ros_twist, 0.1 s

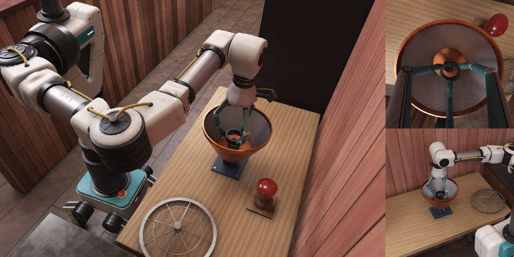R 575 0 142, -1 0 -100, -41 -91 0, 49, tips 0 -29 198, 27 17 199, -28 17 199. Camera 665 -624 793, -25 66 -71, 94 35 0

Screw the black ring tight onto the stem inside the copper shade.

twist: {linear: {x: -0.003, y: 0.004, z: -0.018}, angular: {x: 0.00, y: 0.00, z: 0.00}}
gripper: {position: 0.034}
thumb: {thumb_x: 0.000, thumb_y: 0.000, thumb_z: 0.000}
index: {index_x: 0.000, index_y: 0.000, index_z: 0.000}
middle: {middle_x: 0.000, middle_y: 0.000, middle_z: 0.000}
